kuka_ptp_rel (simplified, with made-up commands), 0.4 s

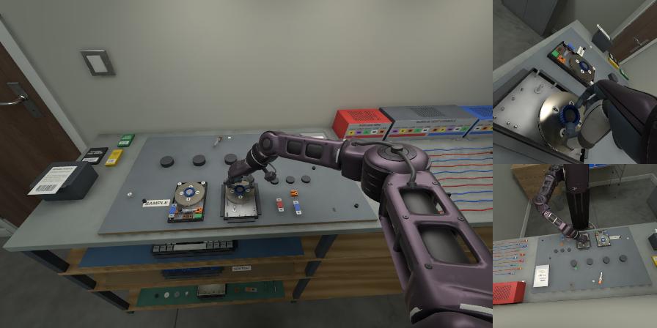R joints 86 24 -105 72 119 -46 -49, 553 -4 875, 1 -2 -100, 13 99 -1, 18, tips 13 18 91, 14 58 92, 5 38 53, -9 36 47, -18 35 42. Torso joints 643. Base. Camera 134 -7 1370, 73 -3 -68, -5 -100 0

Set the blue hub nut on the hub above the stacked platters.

PTP_REL {A1 13.62, A2 -2.75, A3 -22.57, A4 13.32, A5 -21.99, A6 22.86, A7 53.79}
GRIP(2.8)
